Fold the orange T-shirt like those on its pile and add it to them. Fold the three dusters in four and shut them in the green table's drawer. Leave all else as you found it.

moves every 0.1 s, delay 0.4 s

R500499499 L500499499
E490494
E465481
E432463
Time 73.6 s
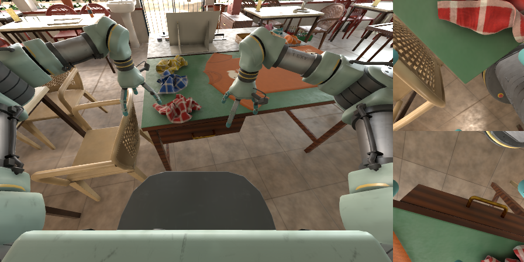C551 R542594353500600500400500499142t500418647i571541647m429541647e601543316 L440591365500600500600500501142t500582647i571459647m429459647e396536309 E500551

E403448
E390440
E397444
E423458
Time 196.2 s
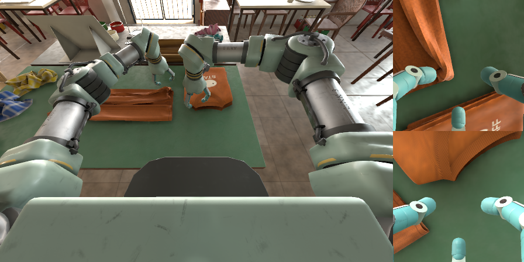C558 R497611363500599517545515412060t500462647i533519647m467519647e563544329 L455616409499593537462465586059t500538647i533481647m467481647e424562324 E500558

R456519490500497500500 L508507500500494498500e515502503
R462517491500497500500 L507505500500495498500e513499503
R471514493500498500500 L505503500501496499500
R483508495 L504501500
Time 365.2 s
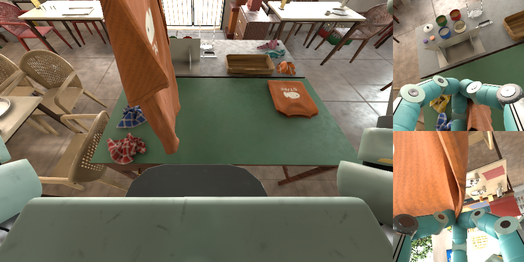C558 R464504330430569519436450441000t500489644i506504642m495504642e567495312 L464504399503564577599486508000t500509644i507498644m493497643e420492304 E500558

R499517498500500497500 L499518499498500500500
R499520499500500497500 L499520499498500500500
R500521499500501497500 L500521498498500500500
R502521498500501497500 L501520498498501500500
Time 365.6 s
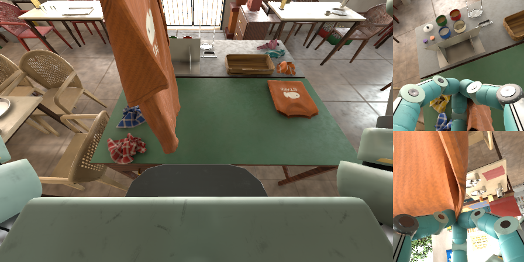C558 R464505330430569519436451441000t500489644i506504642m495504642e567496313 L464505399503564577599486508000t500509644i507498644m493497643e419493304 E500558

R505519498500501497500 L504519498498501500500
R511518497499501497500 L511518498498502499500
R519517498 L519517498498503498500
R529516498499501498500 L529516498498503498500
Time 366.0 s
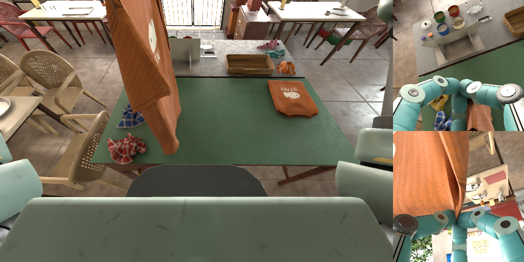C558 R463511330432571519434453442000t500489644i506504642m495504642e567498313 L463511400503566575599486508000t500509644i507498644m493497643e418495305 E500558

R536516498499501498500 L536516498498503498500
R542516498499501497500 L542516498498503498500
R544516498499501497500 L544516498498504498500
R542517497499501497500e536510493 L542517498498504498500
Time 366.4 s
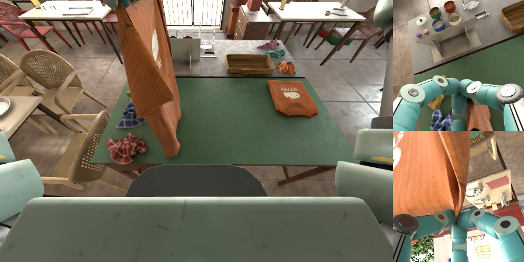C558 R466518330435573519432454443000t500489644i506504642m495504642e570500314 L466518399505567574599485507000t500509644i507498644m493497643e417498306 E500558

R539518497499501497500e534511493 L539518498498503498500
R535520497498501497500 L536519498499503498500
R533521498498501497500 L533520498499503498500
R532522498498501496500 L532522498499503498500
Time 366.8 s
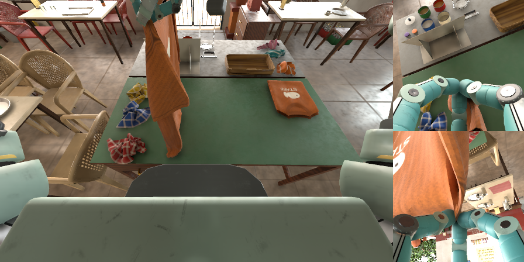C558 R478524330437575519430455444000t500489644i506504642m495504642e581503314 L478524399509569572598483504000t500508644i507498644m493497643e422500310 E500558

R532522499 L532522498499503498500
R532523498498500496500 L531523498499502498500
R531524498498500497500 L531523498499502498500
R531525498498500496500 L531525498499502498500
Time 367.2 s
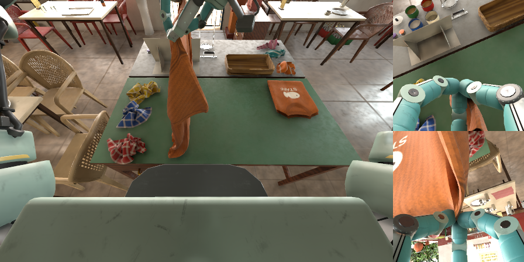C558 R490530330439577519428457446000t500489644i506504642m495504642e592507312 L490530400513570570598481500000t500508644i507498644m493497643e429503314 E500558

R531525498 L531525498499503498500
R530526498499501497500 L530526498499503498500
R530526498498501497500 L530526498499503498500
R530528498498501496500 L530528498499502498500
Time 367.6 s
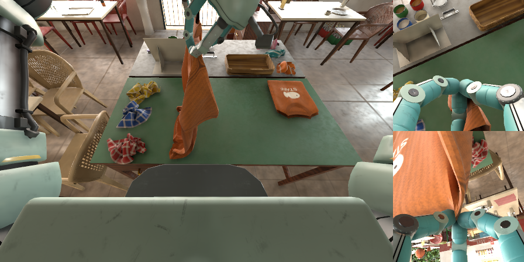C558 R501538330442580518426458447000t500489644i506504642m495504642e601512309 L501538400517571569598479498000t500508644i507498644m493497643e435506317 E500558

R530528498498500496500 L530528498500502498500
R530529498499500496500 L530530498500502498500
R529530498498500497500 L529530498499503498500
R529531498498501497500 L529531498499503498500
